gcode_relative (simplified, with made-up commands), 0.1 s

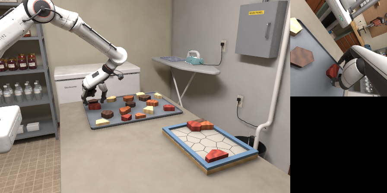R 527 287 889, 0 34 -94, -100 -1 0, 41, tips 21 23 177, 21 110 178, 9 62 105, -14 57 94, -30 55 85. Base. Camera 382 -844 1283, 35 88 -32, 93 -38 -2

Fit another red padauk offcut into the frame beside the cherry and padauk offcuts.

G91 G1 X-0.2 Y-0.2 Z-2.6
